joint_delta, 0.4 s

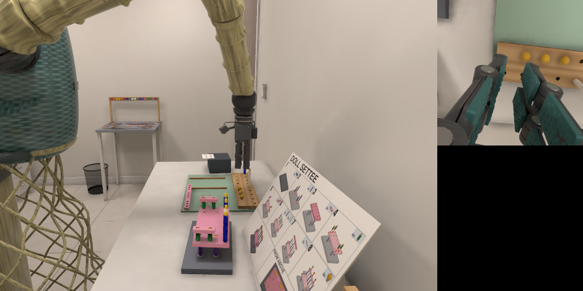R joints 115 20 34 99 -66 -44 80, 747 -111 178, -1 -1 -100, 39 92 -1, 20. Torso joints 821. Base. Camera 412 -1042 493, 25 94 -25, 97 -25 0

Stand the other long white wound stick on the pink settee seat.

R441420541382540473513500 B500500500
